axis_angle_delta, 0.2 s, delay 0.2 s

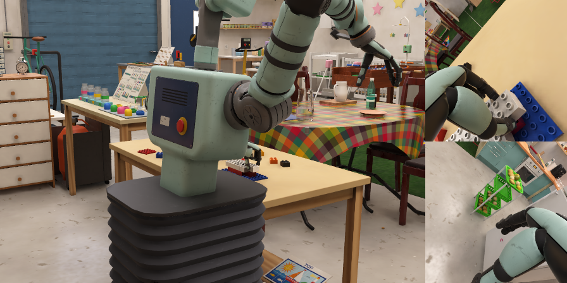R 372 -311 434, 0 0 -100, 91 -42 0, 81, tips 13 -10 103, 18 89 104, 3 90 105. L 474 334 49, 1 -2 -100, -100 -1 -1, 16, tips 14 -19 104, 13 -58 105, 5 -38 53. Base. Camera -731 -1192 563, 54 81 -21, 83 -55 0

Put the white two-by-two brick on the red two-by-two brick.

right position: 0.0 0.0 0.0; rotation: 0.98 0.18 0.00 0.1; thumb: 0.0 0.0 0.0; index: 0.0 0.0 0.0
left position: 0.1 0.2 -0.2; rotation: 0.36 -0.20 -0.91 1.1; gripper: 0.0; thumb: 0.1 -1.9 -0.6; index: 0.2 1.9 -0.6; middle: 0.0 0.0 0.0
base: 0.0 0.0 0.0
